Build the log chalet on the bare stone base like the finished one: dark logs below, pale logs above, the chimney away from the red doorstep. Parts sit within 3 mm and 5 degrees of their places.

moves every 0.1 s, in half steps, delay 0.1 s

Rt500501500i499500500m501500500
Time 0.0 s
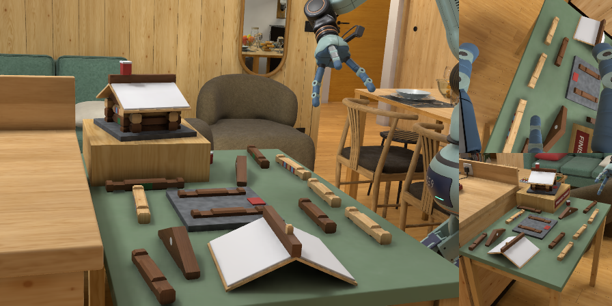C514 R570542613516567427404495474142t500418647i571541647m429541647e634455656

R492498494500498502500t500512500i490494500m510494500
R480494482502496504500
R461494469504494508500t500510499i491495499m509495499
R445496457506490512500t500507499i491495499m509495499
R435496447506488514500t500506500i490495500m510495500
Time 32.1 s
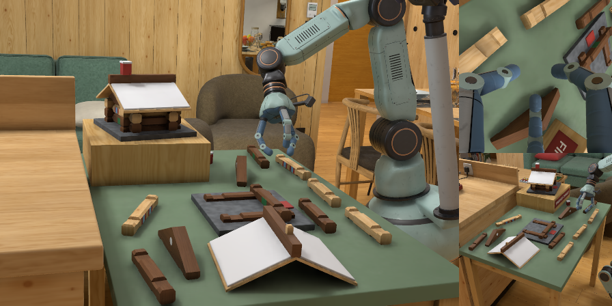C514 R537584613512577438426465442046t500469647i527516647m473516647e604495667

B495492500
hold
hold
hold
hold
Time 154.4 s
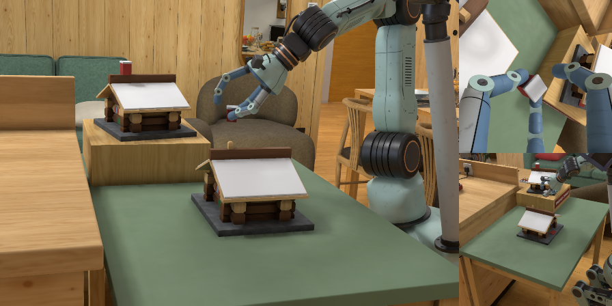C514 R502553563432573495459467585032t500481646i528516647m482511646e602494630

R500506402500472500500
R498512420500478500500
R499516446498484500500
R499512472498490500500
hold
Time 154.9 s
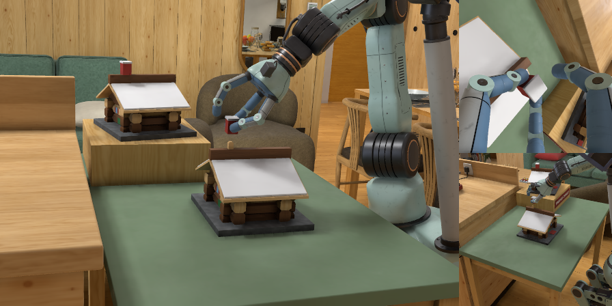C514 R502555540435573481441466573032t500481646i528516647m482511646e593494622

hold
hold
hold
R500508500500498496500
R498516500500498494500
R498520500
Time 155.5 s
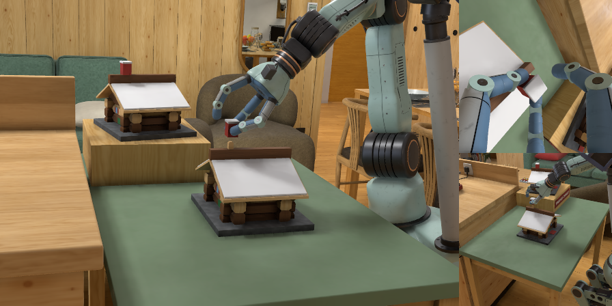C514 R502556539436574479439467572032t500481646i528516647m482511646e592494621

R500522500
R500520502
R500516500
R500510500
R500506500
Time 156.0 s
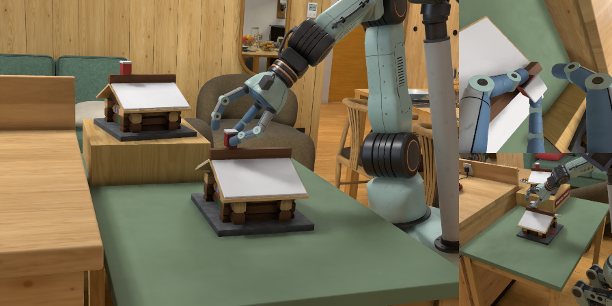C514 R502562539437575478438468572032t500481646i528516647m482511646e592494620

hold
R500502500
hold
hold
Rt500500501m500500501
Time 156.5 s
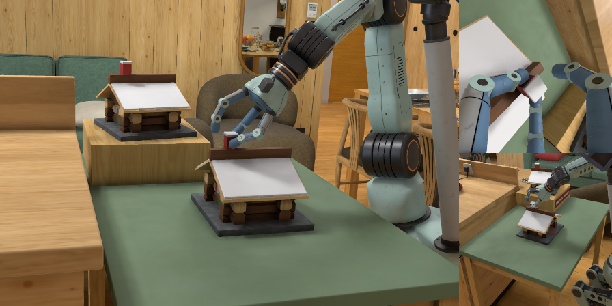C514 R502563539437575478438468572032t500481646i528516647m482511646e591494620

Rt500500501m500500501
Rt500499500i501501500m499500500
Rt500497499i503502500m498501499
Rt500495499i505503500m496502499
Rt500486500i506503500m489505500
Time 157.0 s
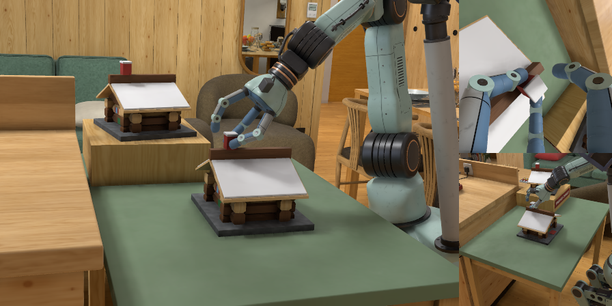C514 R502563539437575478438468572035t500480646i529517647m481512646e591494620

Ri502501500m491505501
Ri498498500
hold
hold
R500498500m499500500
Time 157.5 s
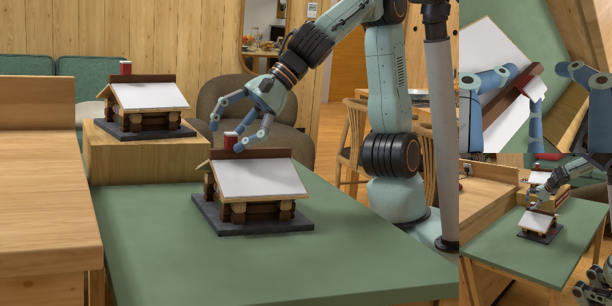C514 R502563539437575478438468572053t500466646i531517647m471517647e591494619

R500484500i499500500
R500468500
R502450502
R506434504
R516428512
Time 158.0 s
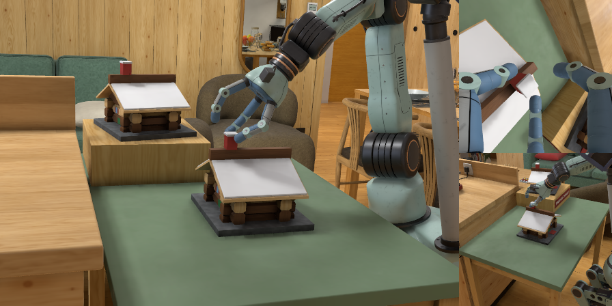C514 R502556539437575478438468572052t500466646i530517647m471517647e592494621

R528426521
R543438531
R551458537
R545476533
R535488525
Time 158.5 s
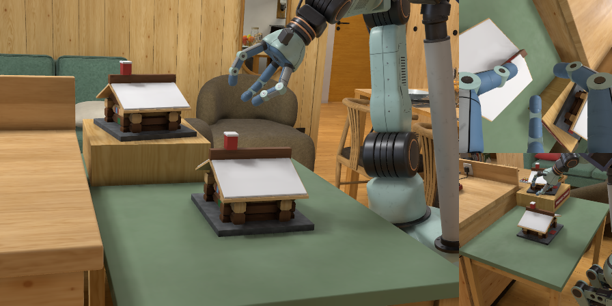C514 R511539545437575478438468572052t500466646i529517647m471517647e598494632

R520496514
hold
hold
hold
hold
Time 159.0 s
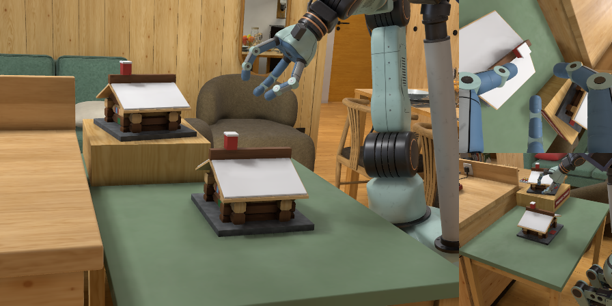C514 R516537549437575478438468572052t500466646i529517647m471517647e600495637

hold
hold
hold
hold
hold
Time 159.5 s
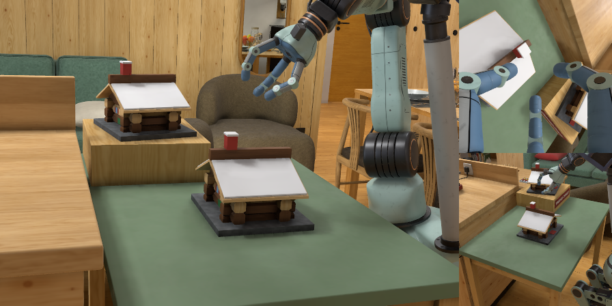C514 R516538549437575478438469572052t500466646i529517647m471517647e600495637

hold
hold
hold
hold
hold
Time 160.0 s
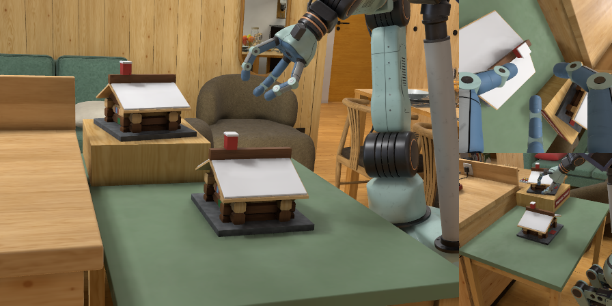C514 R516538549437575478438469572052t500466646i529517647m471517647e600495637

done
